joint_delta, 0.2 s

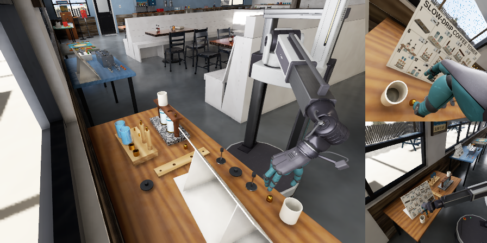R joints -33 79 215 -38 -72 82, 715 314 139, 0 -1 -100, 77 -64 1, 72, tips 15 4 122, 24 91 123, 6 91 123, -8 31 78, -18 32 70. Torso joints 707. Base. Camera 1251 397 683, -60 -60 -53, -69 72 -4

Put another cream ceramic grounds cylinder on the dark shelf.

R476497528501493526499t500500500i500500500m500500500r500500499l500500501 B500500500
